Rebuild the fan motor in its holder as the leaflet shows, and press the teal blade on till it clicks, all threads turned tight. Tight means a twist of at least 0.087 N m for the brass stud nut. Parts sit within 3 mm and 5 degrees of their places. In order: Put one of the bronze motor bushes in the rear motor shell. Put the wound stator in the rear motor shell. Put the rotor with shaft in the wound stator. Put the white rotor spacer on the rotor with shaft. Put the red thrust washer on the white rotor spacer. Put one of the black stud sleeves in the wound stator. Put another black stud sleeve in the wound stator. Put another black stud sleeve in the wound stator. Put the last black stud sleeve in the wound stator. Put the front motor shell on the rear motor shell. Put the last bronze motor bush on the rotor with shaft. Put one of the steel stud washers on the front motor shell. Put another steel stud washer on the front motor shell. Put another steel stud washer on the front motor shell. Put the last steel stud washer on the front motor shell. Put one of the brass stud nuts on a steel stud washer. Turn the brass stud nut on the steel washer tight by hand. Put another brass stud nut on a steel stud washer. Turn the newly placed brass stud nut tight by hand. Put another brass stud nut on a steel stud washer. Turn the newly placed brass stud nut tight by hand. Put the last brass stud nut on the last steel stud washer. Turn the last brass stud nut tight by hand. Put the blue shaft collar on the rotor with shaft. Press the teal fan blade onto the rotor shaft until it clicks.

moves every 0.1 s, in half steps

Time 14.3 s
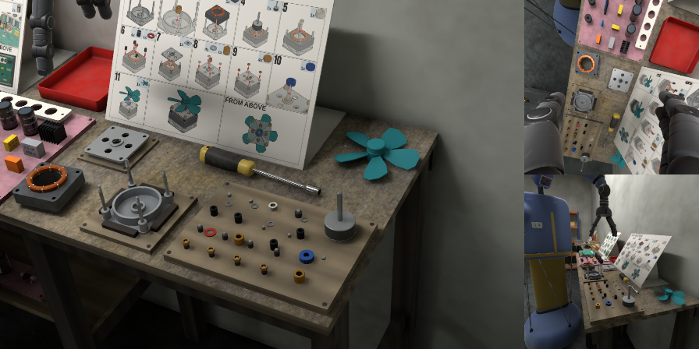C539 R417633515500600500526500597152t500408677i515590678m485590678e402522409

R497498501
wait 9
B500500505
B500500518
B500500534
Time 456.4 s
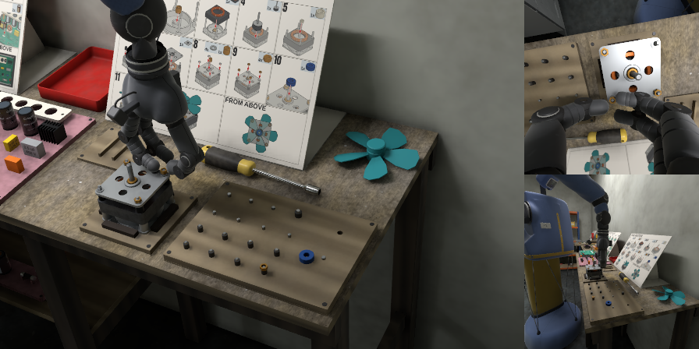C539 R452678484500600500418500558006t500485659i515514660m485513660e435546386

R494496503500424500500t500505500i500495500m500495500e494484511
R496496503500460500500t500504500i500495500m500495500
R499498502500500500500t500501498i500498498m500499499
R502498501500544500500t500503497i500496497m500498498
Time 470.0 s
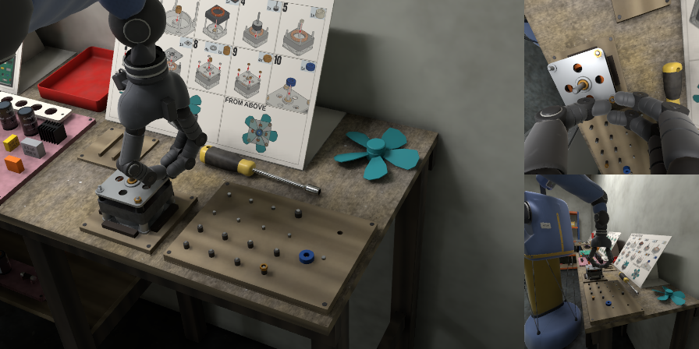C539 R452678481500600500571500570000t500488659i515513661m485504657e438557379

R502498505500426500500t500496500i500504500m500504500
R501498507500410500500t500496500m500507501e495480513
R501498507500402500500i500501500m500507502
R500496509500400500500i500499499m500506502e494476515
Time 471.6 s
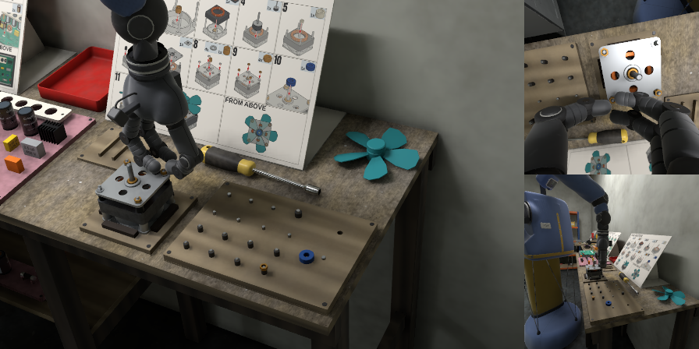C539 R452678483500600500431500572000t500488658i515513660m485508658e434544387

R502498496498600499500t500505497i500494497e511530483
R500498496500600500500i500493497m500498499
R500498496500600500500t500506496m500498499e510530482
R498498495498598499500
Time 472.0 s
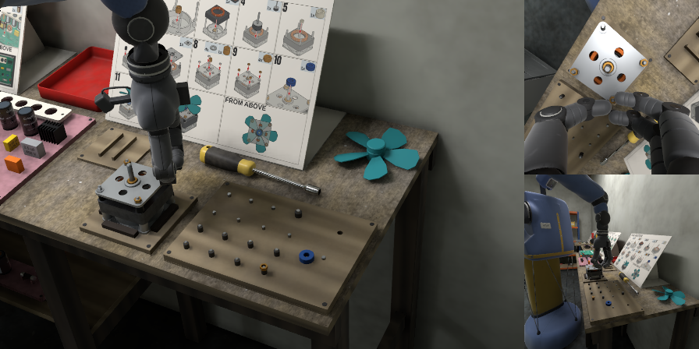C539 R452678482500600500489499599000t500488658i515513660m485507658e436550383

R497498496498598499500i500492496
R496498498498596499500t500506497m500499500e509530484
R495498497500592500500
R496498498500582500500e506522489
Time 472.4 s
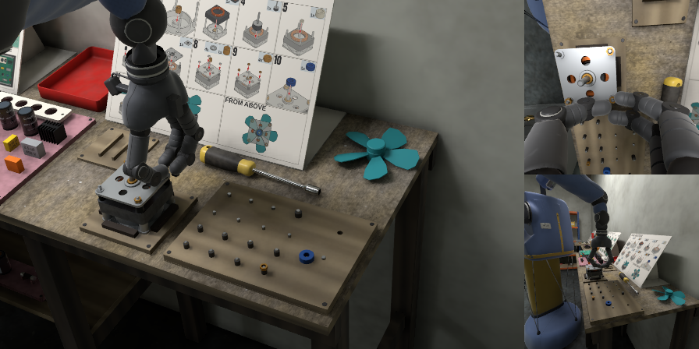C539 R452678481500600500557500582000t500488658i515513661m485506657e438556380

R496498498498558499500t500504498i500495498
R497498501498520499500t500500499i500499500
R500498504500478500500t500498500i500501500m500502500
R502498505500438500500t500497500i500503500m500504500e497490505
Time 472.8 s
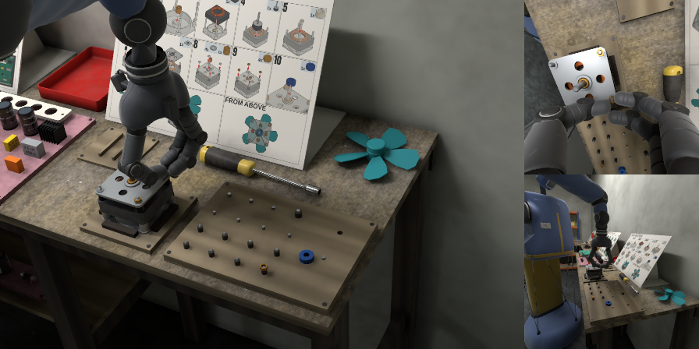C539 R452678481500600500566500575000t500487658i515513661m485506657e438557379

R502498505500414500500t500496500i500504500m500504500
R501498507500404500500i500502500m500506501e493476512
R501498507500400500500m500505502
R498496508500400500500i500499499m500505502e494476515
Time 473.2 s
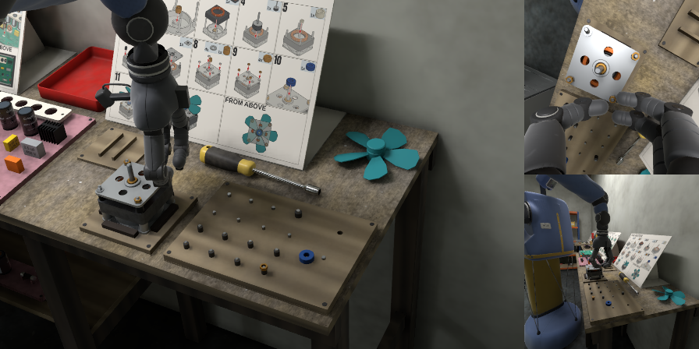C539 R453679482500600500500500600008t500484658i515516661m485512658e437552383

R498498508501402503500e494476515
R498496508502402501500m500502501e491474516
R495498509500400500500e492478514
R494496506500400500500t500502500i500499500m500499501e491478516
